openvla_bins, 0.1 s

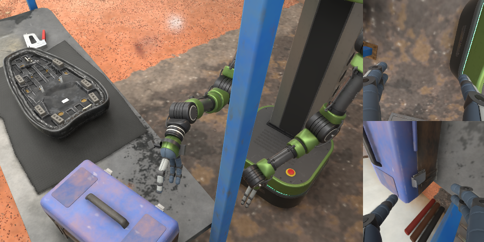R -44 198 1044, -11 99 12, 37 -7 93, 99, tips 0 -57 146, 12 58 147, -12 59 148. L 337 332 1526, 1 67 74, 66 -56 50, 126, tips 0 75 145, 12 -74 147, -12 -74 147. Camera 1679, 0 -67 -74

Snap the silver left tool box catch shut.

128 127 128 128 128 128 255 128 128 128 128 128 128 128 129 128 128 128 128 128 128 128 255 128 128 128 128 128 128 128 128 128
